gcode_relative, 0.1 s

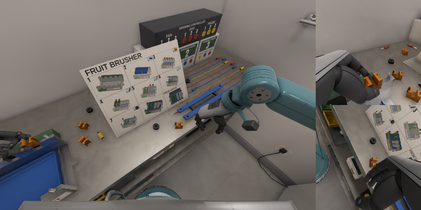R 352 -196 949, -20 -29 -94, 48 81 -35, 36, tips 15 21 124, 21 72 125, 4 73 126. L 297 441 952, 28 -61 -74, -91 -41 -1, 8, tips 16 -31 124, 16 -62 125, 6 -45 62. Base. Head 0 52. Camera 143 0 1359, 62 0 -78, 0 -100 0

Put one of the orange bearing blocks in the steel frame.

T1 G91 G1 X0.0 Y0.0 Z0.0 A0.0 B0.0 C0.0 S36.5
T2 G91 G1 X0.0 Y0.0 Z-3.2 A0.0 B0.0 C0.0 S0.0
